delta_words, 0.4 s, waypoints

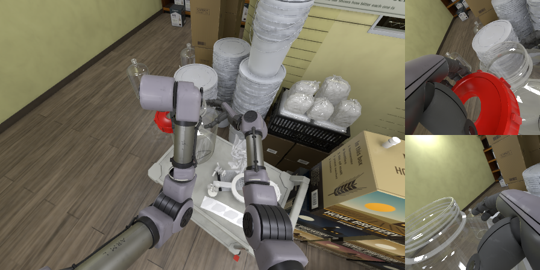R 21 553 482, -89 44 11, 5 -13 99, 96, tips 19 -15 121, 26 109 122, 5 111 121, -17 117 116, -41 109 98. L -100 444 383, 0 100 0, 17 0 -99, 96, tips 15 24 117, 27 -112 120, 5 -116 120, -16 -110 120, -41 -106 100. Base. Head 18 56. Camera 1717, 0 83 56, 100 0 0

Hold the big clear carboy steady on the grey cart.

R left 2 down 9 near 3 tipnear 1t497498499i500502499m500501500r500496502l500501500 L right 1 away 1 ccw 1t500484506i502508502m497512502r500500500l500500500 B500500500 E500500
